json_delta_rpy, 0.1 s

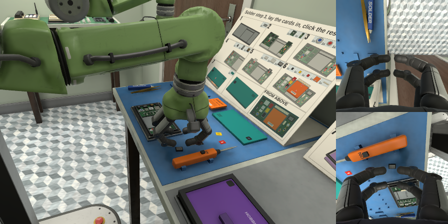R 349 -122 19, 4 17 -99, -97 25 0, 20, tips 18 -18 131, 18 18 131, -18 18 130, -18 -18 131. L 455 256 84, 1 0 -100, 0 100 0, 6, tips 19 11 130, 18 -11 130, -18 -11 131, -18 11 130. Base. Camera 147 -485 350, 36 77 -53, 92 -39 6

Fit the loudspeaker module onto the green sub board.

{"right": {"position": {"x": 0.3, "y": 1.6, "z": -2.6}, "rotation": {"roll": 0.0, "pitch": 0.0, "yaw": -0.2}}}
